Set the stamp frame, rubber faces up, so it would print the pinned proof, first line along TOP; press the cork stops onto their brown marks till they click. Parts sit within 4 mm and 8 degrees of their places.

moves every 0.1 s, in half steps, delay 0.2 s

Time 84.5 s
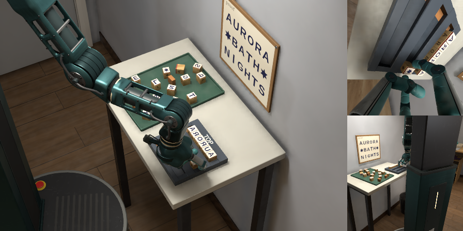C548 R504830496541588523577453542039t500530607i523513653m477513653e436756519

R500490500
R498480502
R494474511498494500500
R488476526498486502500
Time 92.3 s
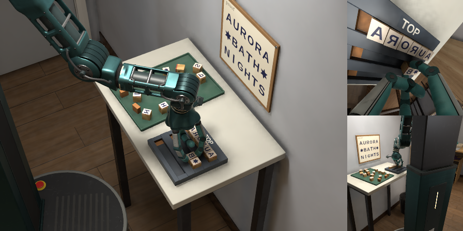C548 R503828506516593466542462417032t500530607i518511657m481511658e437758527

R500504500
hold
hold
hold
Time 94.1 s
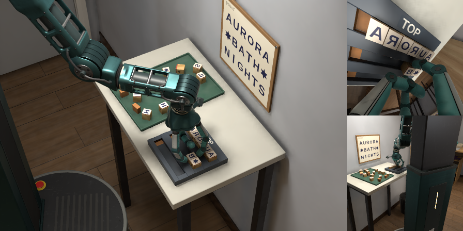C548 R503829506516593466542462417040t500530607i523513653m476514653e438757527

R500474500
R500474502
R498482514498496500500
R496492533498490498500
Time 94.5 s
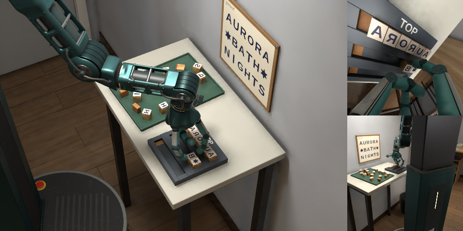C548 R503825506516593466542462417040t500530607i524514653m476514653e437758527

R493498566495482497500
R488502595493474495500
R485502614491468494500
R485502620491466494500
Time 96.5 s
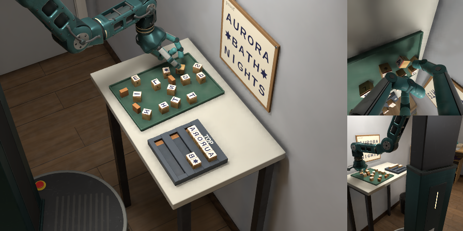C548 R493827600563577488575436486040t500530607i524514653m476514653e422762560

R500514500
R500518500
R500520500
R500520500
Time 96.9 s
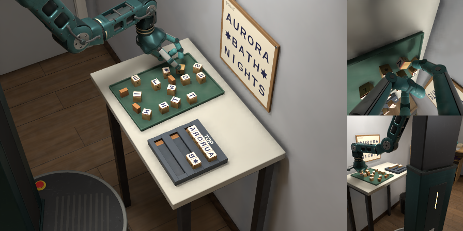C548 R493828600563577488575436486040t500530607i524514653m476514653e422761560

R500518500
R500516500
R500514500
R500510500
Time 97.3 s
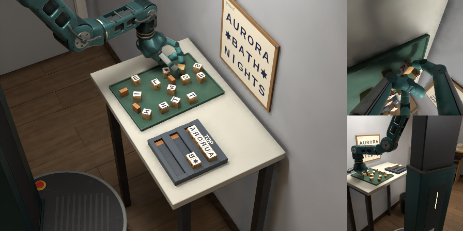C548 R493832600563577488575436486040t500530607i524514653m476514653e423761561

R500506500
hold
hold
hold
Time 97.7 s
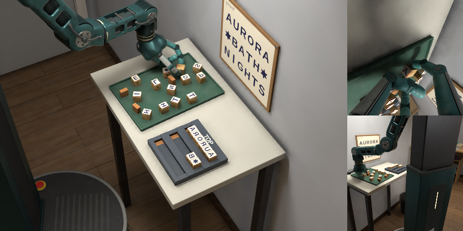C548 R493835600563577488575436486040t500530607i524514653m476514653e423761561

hold
Ri492495500m509495500
Ri491495501m508495501
Ri491495501m509495501
Ri490494500m510495500
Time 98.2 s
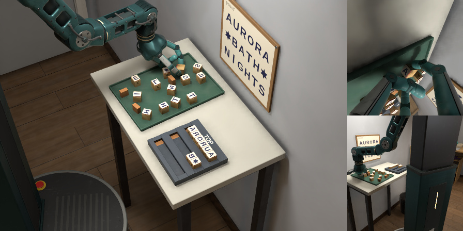C548 R493835600563577488575436486034t500530607i520511654m480512654e423761561

Ri489494498m510494499
Ri487493496m512493497
hold
Rm512493496
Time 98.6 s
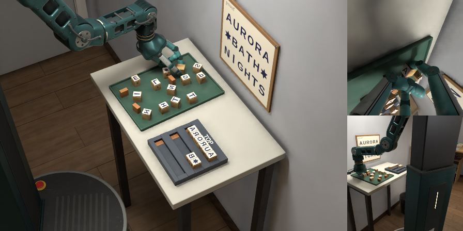C548 R493834600563577488575436486032t500530607i518511656m481511657e423761561

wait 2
R502492498
R500480498
R500464500500500500500
R500454500500502500500
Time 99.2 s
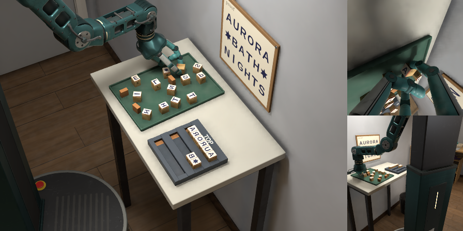C548 R493833600563577488575436486032t500530607i518510656m481511657e423761561

R500452502501512508500
R501458506505524519500
R504470513512544534500
R505482517520562547500
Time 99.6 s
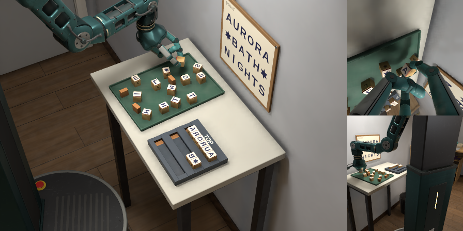C548 R493824600559579486577439481032t500530607i518510656m481511657e423761560

R505488515532570553500
R504490511540574552500
R503490508546576545500
R503492506553576537500
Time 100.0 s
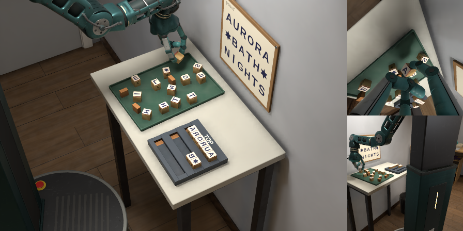C548 R492820603520597484573474437032t500530607i518510656m481511657e437753565

R500496502560576528500
R500496500562576520500
R498498498563574511500
R494500499565574501500
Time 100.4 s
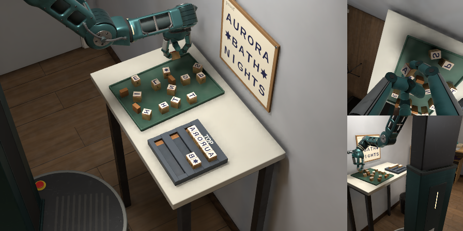C548 R492819606494598521528521406032t500530607i518510656m480511657e441754556

R490502500563574491500
R488504500558570486500
R489514498544556484500
R491530495530542487500
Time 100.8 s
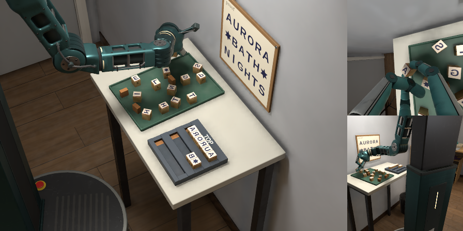C548 R492817607516577561480563425032t500530607i518510656m480511657e420765544

R495542497517526491500
R500544498
R500536500
R498526500500500498500
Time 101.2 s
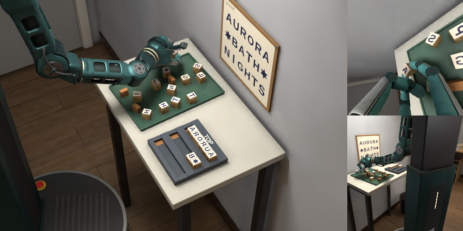C548 R491823607539562568468578446032t500530607i518510656m480511657e408767541

R498514498
hold
hold
hold
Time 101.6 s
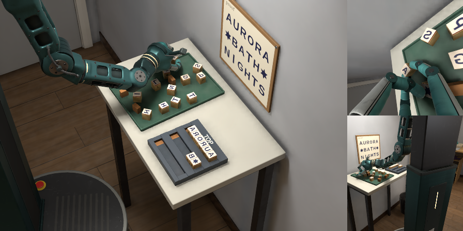C548 R491828607540562568469578446032t500530607i518510656m481511657e412767542

R502506502501500504500
R502510502501498508500
R500508500
R498506500
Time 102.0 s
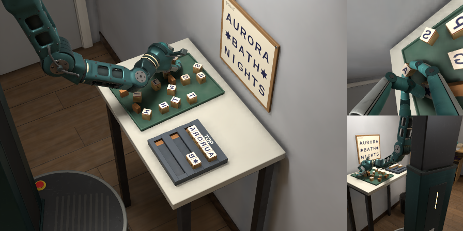C548 R491829607538563568467578447032t500530606i518510656m481511657e413767543

R498506500t500499500
Rt500499499
hold
Rt500500501
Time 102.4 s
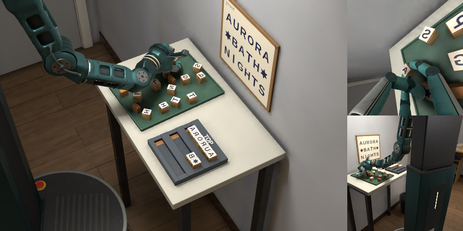C548 R491829607537563568467577446032t500529605i518510656m481511657e414766543

Rt500501504i502501500m496502498
Rt500501507i504502500m492505498
Rt500502504i505503500
Rt500501503m492505498
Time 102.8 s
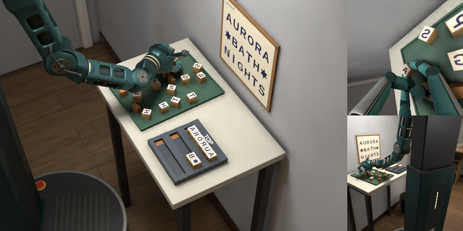C548 R491829607537563568467577446035t500529605i520511657m478513656e414766543

Rt500499501i501500500m498501497
Ri498499500m502499497
Rt500497503m504498498
Rt500498506i498499500
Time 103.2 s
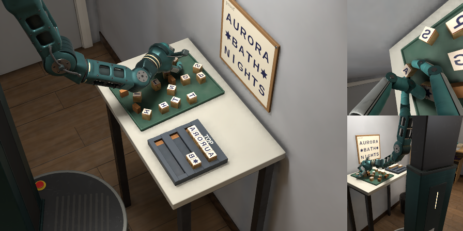C548 R491829607537563568467577446042t500530605i523513657m472516653e414766543

Rt500498508m502499500
Rt500500505
Rt500500502
Rt500501500
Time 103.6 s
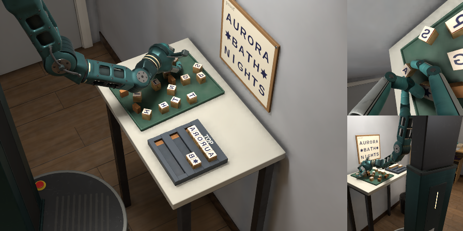C548 R491829607537563568467577446037t500528606i520512656m476514652e414766543

Rt500501499
Rt500502500
R498494500t500502502
R498482500t500503505
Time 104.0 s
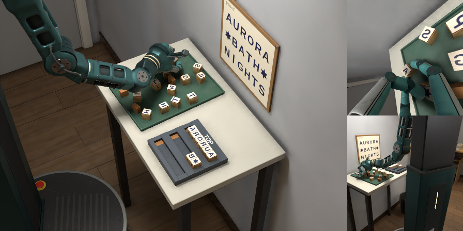C548 R491829607537563568467577446037t500529604i520512656m476514652e414766543

R498472498502496498500t500501503
R498468500503488493500t500499501i501500499
R500474502500468488500t500498498i502501497
R502486502493448483500i504502498
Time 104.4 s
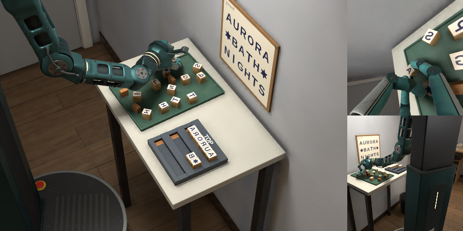C548 R491824607535562570470578445038t500531608i520512656m476514652e411767542

R502494502482434479500i503502498
R503496504473424476500i502501499
R501496504463420476500
R499494504457422475500
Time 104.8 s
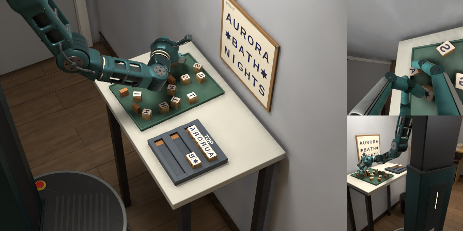C548 R490822608512567573511573432039t500529607i523513654m476514652e430762543

R495496507452424472500i501500499
R495498507452424470500
R495500505456424467500
R495502505459426464500
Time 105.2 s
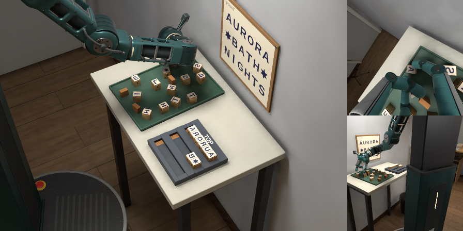C548 R489823608495585553557546432039t500530606i523513653m476514652e443754549

R494504501463426460500
R494504499468424457500
R493506497474424456500
R495508495478424455500
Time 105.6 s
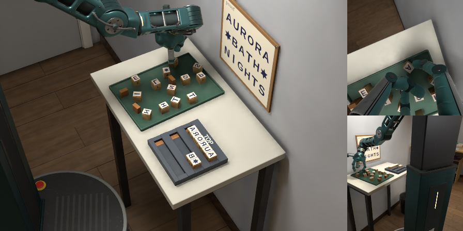C548 R488824607500597524594508467040t500529607i524514652m476514652e449747560

R497508492482422456500
R499508492485422462500
R503506491489420470500
R507502493490418479500
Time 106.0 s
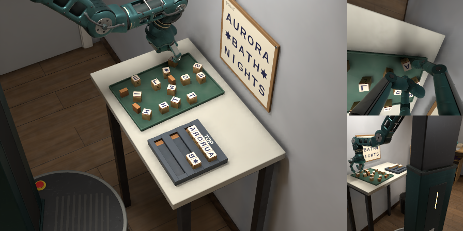C548 R488825606522596516593475525040t500530606i524514652m476514652e439752565

R507500493492422491500
R507500495494432499500
R508500497497454505500
R504500499497476507500
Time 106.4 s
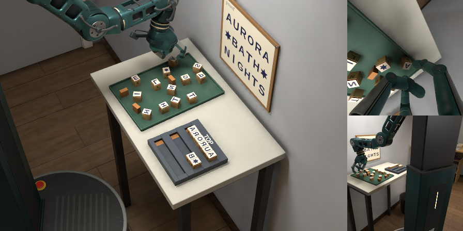C548 R489826605522595524560467573040t500529607i524514652m476514652e434755565

R502498500497490505500
hold
hold
hold
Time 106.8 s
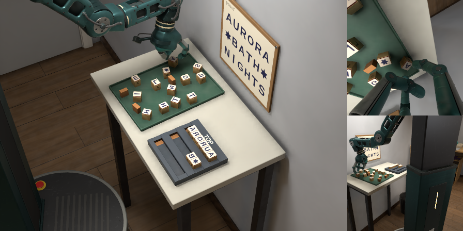C548 R490825605514596525547471583040t500530606i524514652m476514652e437753566

R496510501500508500500
R494522501500514498500
R494524501
R498518502
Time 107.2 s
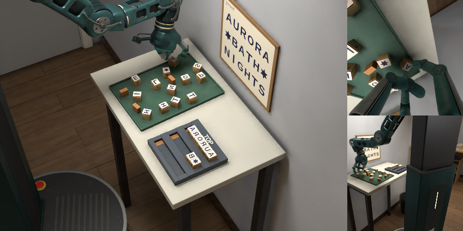C548 R489827605515596525550471581040t500530606i524514652m476514652e437753567

R500512502
R500508500
hold
hold
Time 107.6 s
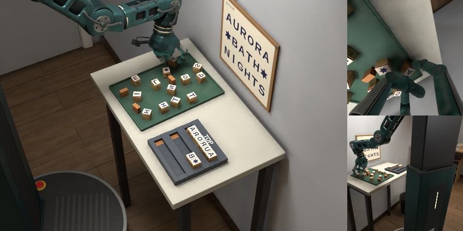C548 R489831605516596524552471580040t500529607i524514652m476514652e438752567

R500500500
hold
Ri492495500m508495500
Ri492495501m508495501
Ri492495501m508495501
Ri491495501m508495501
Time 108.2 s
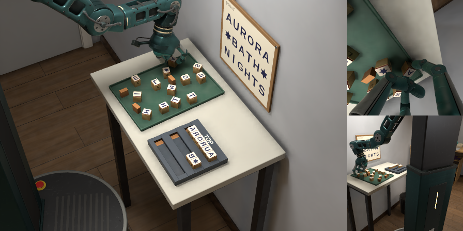C548 R489831605517596524552471580034t500530606i520511653m480512653e438752567

Rm509495500
Ri490494499m510494499
Ri488493497m512493497
Ri488493496
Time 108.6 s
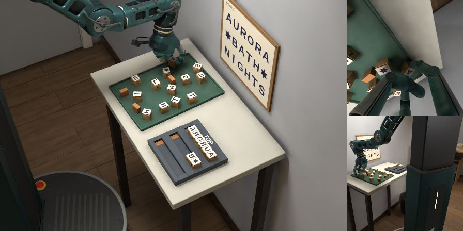C548 R489830605517596524552470580033t500530606i519511656m481511657e438752567

hold
hold
R500494500
R500482500
R502468498502500500500
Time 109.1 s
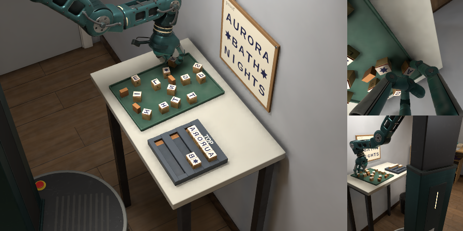C548 R489830605517596524552470580032t500529607i519511657m481511658e437753567

R500458488502496498500
R503462461501488496500
R508472432503480495500
R513486400503472493500
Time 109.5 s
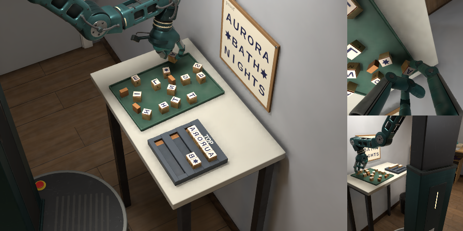C548 R489822601517595526548469582032t500530606i519511657m481511658e434756563

R515496380499464494500
R518500371497460494500
R518500371495460495500
R518500371493462497500
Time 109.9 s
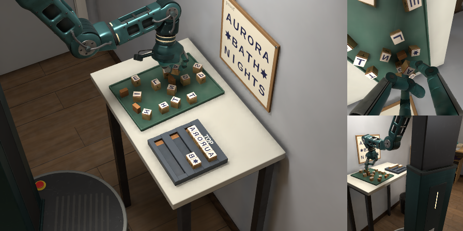C548 R492820581514594530529467590032t500529607i519511657m481511658e429760553

R518500371491460497500
R520500371493460497500
R518500371492460499500
R518500373492460499500
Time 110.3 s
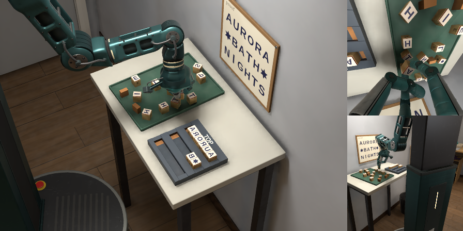C548 R496820553507595530500470595032t500530606i519511657m481511658e427763543

R518500373494460499500
R521500375494462501500
R520500383495464505500
R516502406497470507500
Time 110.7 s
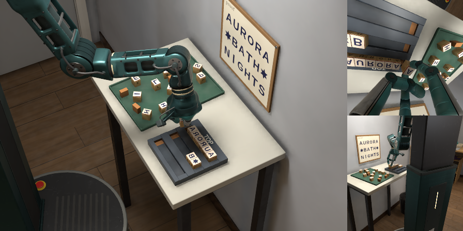C548 R500820522497596527469474591032t500530606i519511657m481511658e431761532

R512504431499478504500
R506512462499488504500
R502520487
R500522500
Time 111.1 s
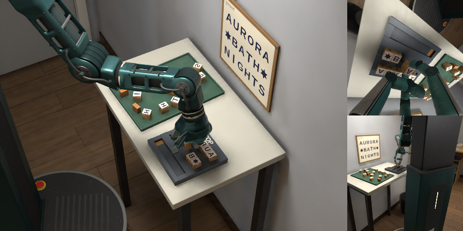C548 R503821506489596525455473585032t500529607i519511657m481511658e437758526

R500518502
R500512502500500500500
hold
hold
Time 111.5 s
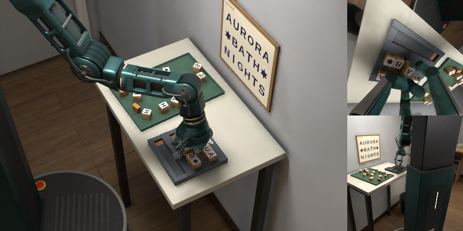C548 R503825506488596524455473585032t500530606i519511657m481511658e439757525

hold
R500502498500498498500
R500504498502496498500
R500506498
